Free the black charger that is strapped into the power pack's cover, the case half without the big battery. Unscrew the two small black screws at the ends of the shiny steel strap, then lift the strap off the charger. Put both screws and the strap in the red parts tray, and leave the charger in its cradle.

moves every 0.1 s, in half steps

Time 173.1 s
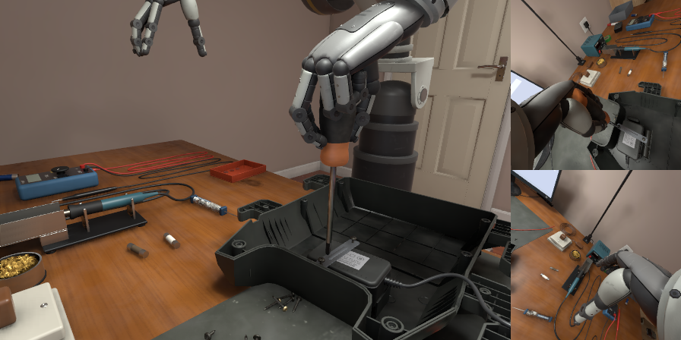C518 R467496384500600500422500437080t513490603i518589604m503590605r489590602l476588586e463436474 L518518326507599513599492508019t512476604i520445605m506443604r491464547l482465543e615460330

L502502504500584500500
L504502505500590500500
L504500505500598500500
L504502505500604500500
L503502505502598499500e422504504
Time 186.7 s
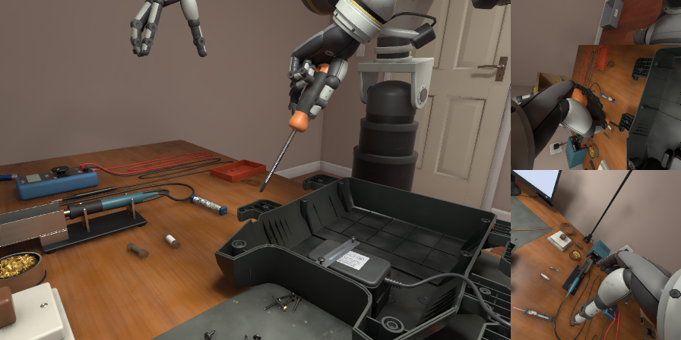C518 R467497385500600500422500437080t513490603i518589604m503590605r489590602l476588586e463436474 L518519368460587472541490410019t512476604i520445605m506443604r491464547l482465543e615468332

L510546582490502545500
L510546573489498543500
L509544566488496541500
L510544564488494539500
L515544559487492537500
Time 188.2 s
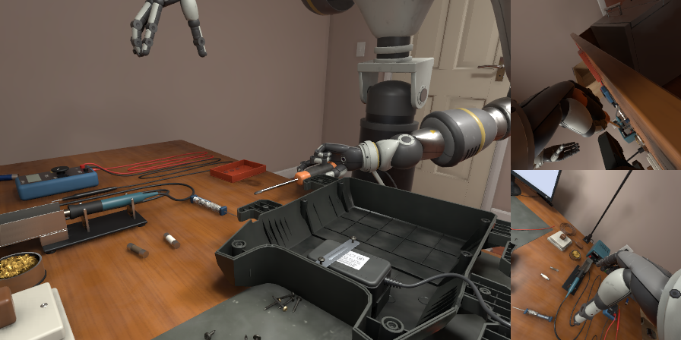C518 R467497385500600500422500437080t513490603i518589604m503590605r489590602l476588586e463436474 L527558403421519441559499420019t512476604i520445605m506443604r491464547l482465543e646517423

L498536492
L497522495
L496514497
L497508499
L498504501
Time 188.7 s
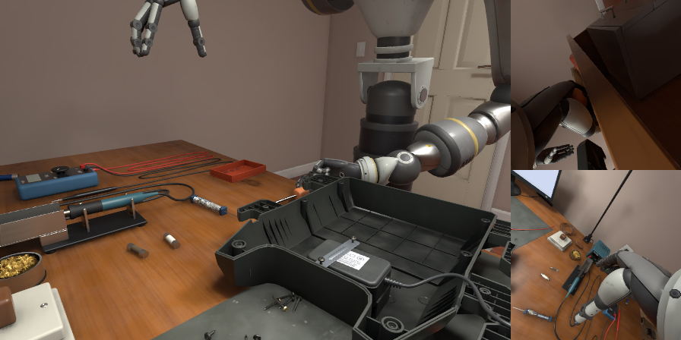C518 R467497385500600500422500437080t513490603i518589604m503590605r489590602l476588586e463436474 L527564402421519441559499420019t512476604i520445605m506443604r491464547l482465543e642519427

L500504500
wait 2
Lt502490497i499504499m500504498
Lt501500500i501500500m500501500
Lt500501500i500499500m500499500
hold
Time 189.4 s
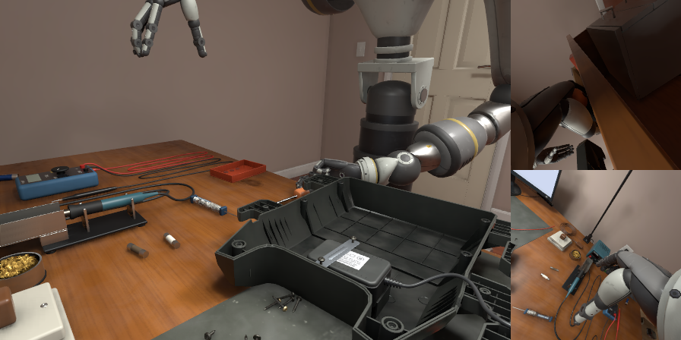C518 R467497385500600500422500437080t513490603i518589604m503590605r489590602l476588586e463436474 L527564402421519442559499420023t513479604i519445605m506443605r491464547l482465543e642519427

Lt500499500i500498500m500498500
Lt500499500i501497500m500498500
Lt500503499i501493500m500495500
Lt500508500i501487501m500492501r500500501l500500502
Lt500513500i501481501m500489501r500502505l500502504
Lt500512500i501481500r500501504l501503504
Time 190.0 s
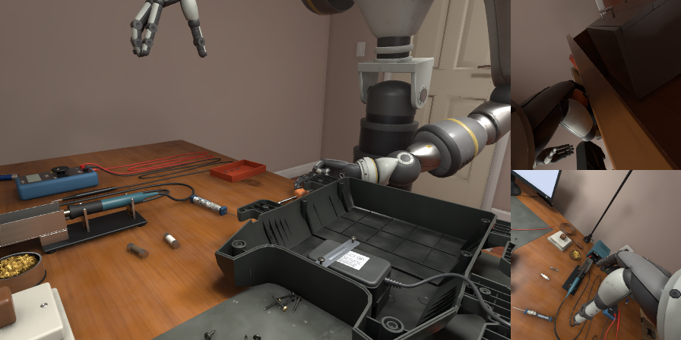C518 R467497385500600500422500437080t513490603i518589604m503590605r489590602l476588586e463436474 L527564402421519441560499420041t512488604i519435605m506434605r491465548l481465545e642519427

Lt500509500i502485500m500496500r500501506l501502504
Li502491499l500500502
L504500505r500501504l500500502
L514498511t500499500i502498500r500500502
L524488517t500497500i502500500
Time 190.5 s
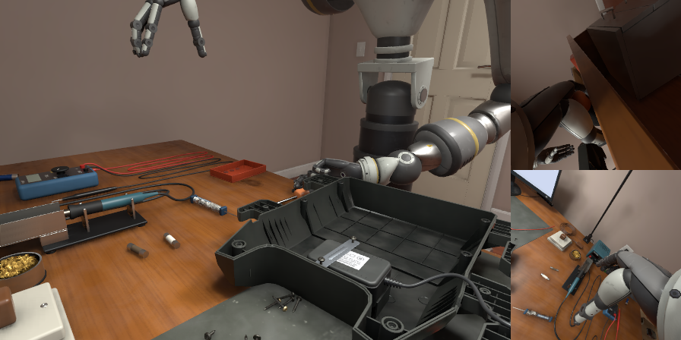C518 R467497384500600500422500437080t513490603i518589604m503590605r489590602l476588586e463436474 L528564403421519441560499420058t512497604i520422605m506430605r491466555l482467549e643518428

L530474521t500495500i502503500l501500501
L529452519i500506500
L523426516t500497500i499507501
L513430509
L506464504
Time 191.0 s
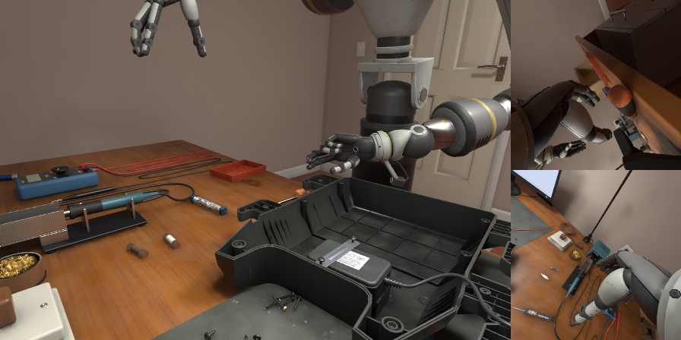C518 R467497385500600500422500437080t513490603i518589604m503590605r489590602l476588586e463436474 L534550407421519441560499420050t513492604i520429605m506430605r491466555l482467550e655512423

hold
hold
L500500500
Li499499500m500501500
Lt500504501i498495501m499510496
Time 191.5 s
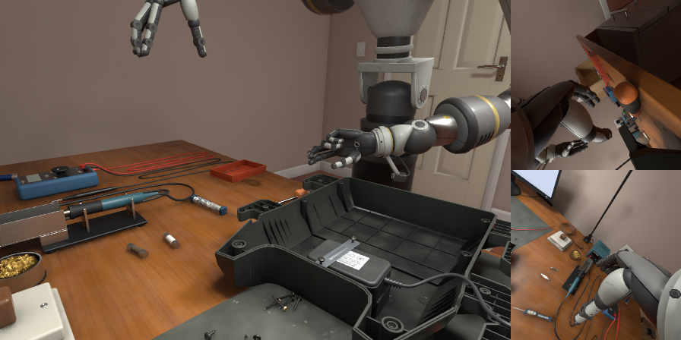C518 R467497385500600500422500437080t513490603i518589604m503590605r489590602l476588586e463436474 L535549407421519441560499420049t513492604i520429606m506431605r491466555l482467550e655511423

Lt500511501i496488500m498525483
Lt500516499i495484498m499530468
Lt500514498i494487497m501522466
Lt500509498i496493498
hold
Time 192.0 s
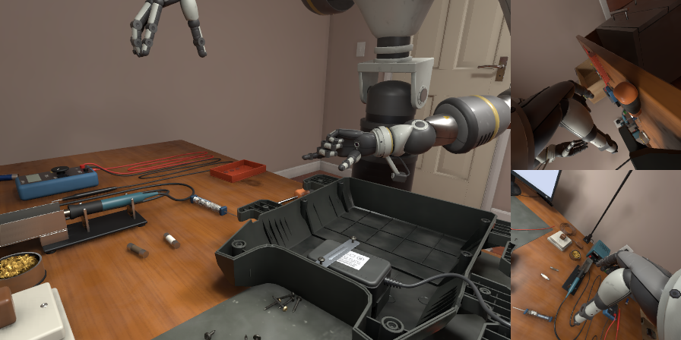C518 R467497385500600500422500437080t513490603i518589604m503590605r489590602l476588586e463436474 L535549407421519441560499420060t512510603i513411604m505464567r491466555l482467550e655511423

Lm500501495
Lm500500496
hold
hold
L488476457508484494500t500494501i500506501
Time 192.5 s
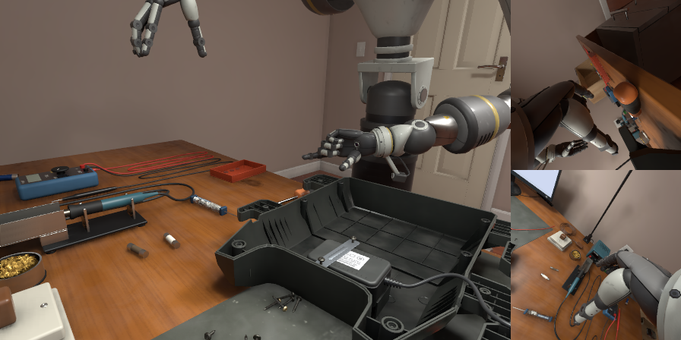C518 R467497385500600500422500437080t513490603i518589604m503590605r489590602l476588586e463436474 L535549407421519441560499420060t512510603i512411604m505464563r491466555l482467550e655511423

L477452414518468487500t500491500i500510499e489510337
L473460387524462475500t500489495i500512494e464504309
L474482380526464466500t500488490i500511490
L475492379529466458500t500489488i500509489
L478494380534470451500t501490491i501509493
